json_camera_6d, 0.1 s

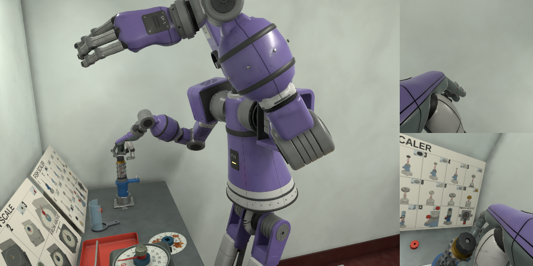R -350 125 1343, -4 99 11, -94 -7 33, 24, tips 17 21 106, 17 77 108, 6 43 74, -10 41 66. L -168 -161 554, -69 25 68, 64 -22 73, 96, tips 15 12 123, 21 -106 124, 4 -106 125, -13 -107 122. Base. Camera 648, -1 -97 -24
{"right": {"position": [-0.350, 0.125, 1.343], "rotation": [-0.339, 0.089, -0.937, -0.940, -0.075, 0.333], "gripper": 0.024, "thumb": [0.017, 0.021, 0.106], "index": [0.017, 0.077, 0.108], "middle": [0.006, 0.043, 0.074], "ring": [-0.010, 0.041, 0.066]}, "left": {"position": [-0.168, -0.161, 0.554], "rotation": [-0.333, -0.943, 0.012, 0.643, -0.218, 0.734], "gripper": 0.096, "thumb": [0.015, 0.012, 0.123], "index": [0.021, -0.106, 0.124], "middle": [0.004, -0.106, 0.125], "ring": [-0.013, -0.107, 0.122]}, "base": [0.000, 0.000, 0.000]}

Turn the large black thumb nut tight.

{"right": {"position": [-0.361, 0.121, 1.359], "rotation": [-0.341, 0.089, -0.936, -0.939, -0.074, 0.335], "gripper": 0.022, "thumb": [0.017, 0.021, 0.106], "index": [0.016, 0.071, 0.107], "middle": [0.006, 0.043, 0.074], "ring": [-0.010, 0.041, 0.066]}, "left": {"position": [-0.166, -0.162, 0.554], "rotation": [-0.332, -0.943, 0.013, 0.643, -0.217, 0.735], "gripper": 0.096, "thumb": [0.015, 0.012, 0.123], "index": [0.021, -0.106, 0.124], "middle": [0.004, -0.106, 0.125], "ring": [-0.013, -0.107, 0.122]}, "base": [0.000, 0.000, 0.000]}
